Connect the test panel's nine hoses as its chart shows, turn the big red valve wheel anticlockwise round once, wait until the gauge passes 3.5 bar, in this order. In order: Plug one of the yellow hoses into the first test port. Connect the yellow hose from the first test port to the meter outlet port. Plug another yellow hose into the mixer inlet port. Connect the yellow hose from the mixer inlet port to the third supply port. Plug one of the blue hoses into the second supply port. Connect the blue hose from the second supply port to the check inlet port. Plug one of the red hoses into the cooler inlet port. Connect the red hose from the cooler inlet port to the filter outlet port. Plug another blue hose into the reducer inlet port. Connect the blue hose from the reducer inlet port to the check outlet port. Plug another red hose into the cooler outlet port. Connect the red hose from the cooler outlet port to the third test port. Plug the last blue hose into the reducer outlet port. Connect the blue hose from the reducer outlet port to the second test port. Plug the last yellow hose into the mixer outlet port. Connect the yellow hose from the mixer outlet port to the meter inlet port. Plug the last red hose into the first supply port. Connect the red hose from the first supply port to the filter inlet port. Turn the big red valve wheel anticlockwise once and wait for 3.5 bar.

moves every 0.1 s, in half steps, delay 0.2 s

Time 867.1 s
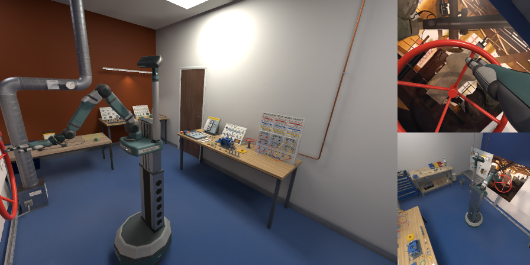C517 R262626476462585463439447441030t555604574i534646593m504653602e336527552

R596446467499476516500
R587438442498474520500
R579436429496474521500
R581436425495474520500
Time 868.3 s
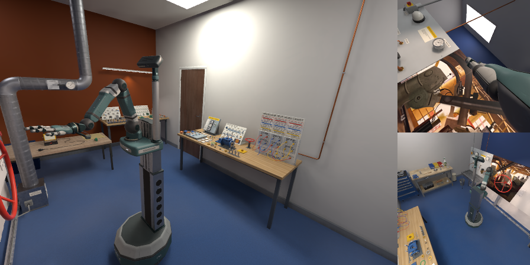C517 R312588441456561434497426433029t555604574i527644597m504653602e357520559

R552458452492488511500
R538470467493492507500
R526480478496494504500
R514490488497496503500
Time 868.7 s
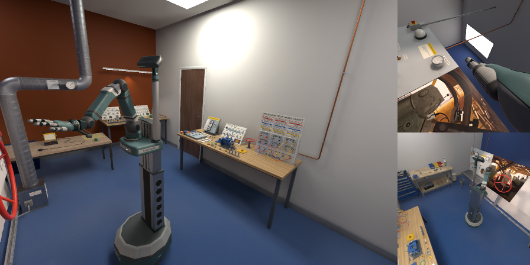C517 R324578430457552426511422438029t555604574i527644597m504653602e359520557

R506498497
hold
hold
R500498500
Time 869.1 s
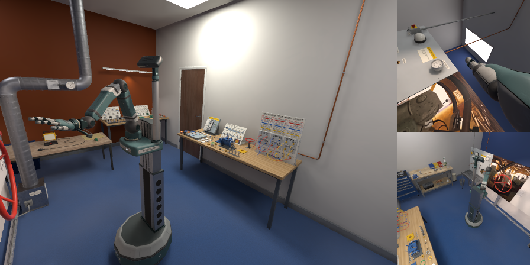C517 R326576428458550425513421440029t555604574i527644597m504653602e360520555

hold
hold
hold
hold
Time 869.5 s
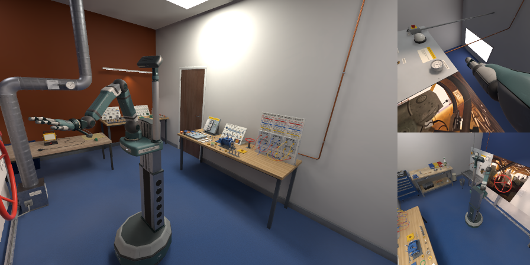C517 R326576428458550425513421440029t555604574i527644597m504653602e360520555

hold
hold
hold
hold
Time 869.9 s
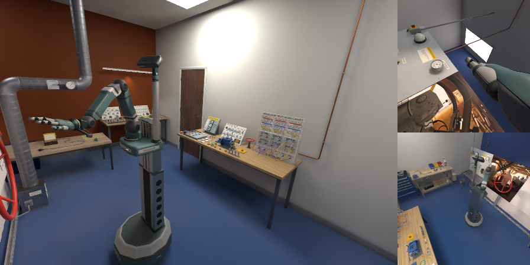C517 R326576428458550425513421440029t555604574i527644597m504653602e360520555

hold
hold
hold
hold
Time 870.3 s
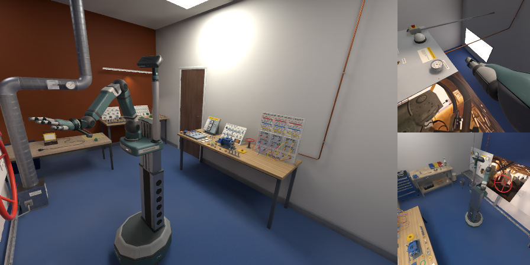C517 R326576428458550425513421440029t555604574i527644597m504653602e360520555

done
